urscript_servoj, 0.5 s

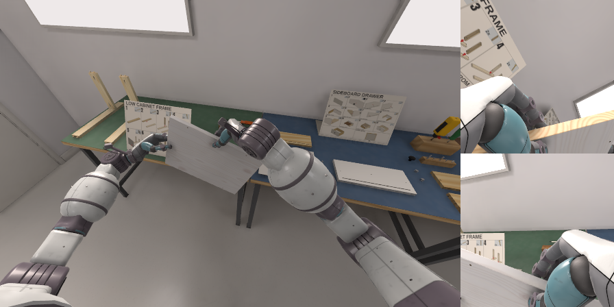R joints 43 25 -42 127 20 -81 85, 606 72 1105, 16 64 -75, 98 -21 3, 12, tips 21 45 153, 33 78 154, 9 78 154. L joints 24 38 -8 79 134 -64 3, 662 293 1035, -18 -98 13, -98 18 1, 12, tips 22 -42 153, 34 -73 155, 9 -74 154. Torso joints 555. Base. Head 2 46. Camera 128 3 1536, 69 3 -72, 4 -100 0
servoj([0.7581, 0.4277, -0.7406, 2.2141, 0.3487, -1.4087, 1.4810]) # right
rq_move(229) # right
set_thumb([0.021, 0.045, 0.153]) # right
set_index([0.033, 0.078, 0.154]) # right
set_middle([0.009, 0.078, 0.154]) # right
servoj([0.4261, 0.6574, -0.1356, 1.3792, 2.3418, -1.1153, 0.0565]) # left
rq_move(230) # left
set_thumb([0.022, -0.042, 0.153]) # left
set_index([0.034, -0.073, 0.155]) # left
set_middle([0.009, -0.074, 0.154]) # left
set_torso([0.555])
set_base([0.000, 0.000, 0.0000])
set_head([0.0365, 0.8016])

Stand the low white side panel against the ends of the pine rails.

servoj([0.9349, 0.3035, -0.8940, 2.1127, 0.3118, -1.6948, 1.4160]) # right
rq_move(255) # right
set_thumb([0.024, 0.072, 0.142]) # right
set_index([0.031, 0.065, 0.150]) # right
set_middle([0.008, 0.063, 0.148]) # right
servoj([0.4207, 0.5050, -0.0976, 1.1420, 2.4858, -1.2725, -0.0180]) # left
rq_move(255) # left
set_thumb([0.027, -0.071, 0.141]) # left
set_index([0.031, -0.059, 0.150]) # left
set_middle([0.008, -0.060, 0.148]) # left
set_torso([0.557])
